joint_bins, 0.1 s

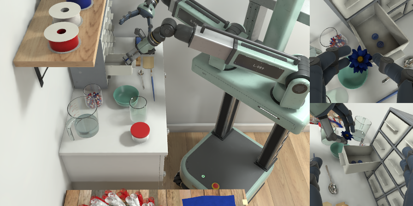R joints 85 102 12 73 -105 -16, 309 -523 241, 90 29 -32, 40 -84 37, 126, tips 0 -75 146, 12 74 147, -12 74 147. L joints -59 104 144 -5 -62 68, 435 -429 187, 41 -53 -74, -91 -25 -33, 35, tips 0 27 145, 12 -25 146, -12 -27 147. Torso joints 673. Camera 1140 398 1083, -49 -46 -74, -70 72 1

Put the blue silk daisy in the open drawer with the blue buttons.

128 128 128 128 128 128 255 128 128 128 128 128 128 128 128 128 128 128 140 136 125 112 40 128 128 128 128 128 128 128 128 128 128
